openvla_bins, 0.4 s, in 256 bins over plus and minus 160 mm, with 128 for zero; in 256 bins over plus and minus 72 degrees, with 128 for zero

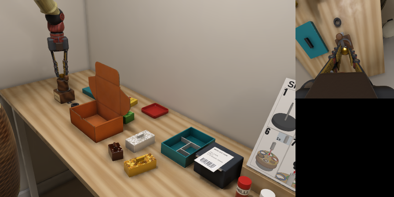R -438 -130 1368, -2 91 42, -91 16 -39, 25. Base. Camera 625, 2 -90 -43

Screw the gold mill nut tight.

128 128 128 127 168 147 77 128 128 128
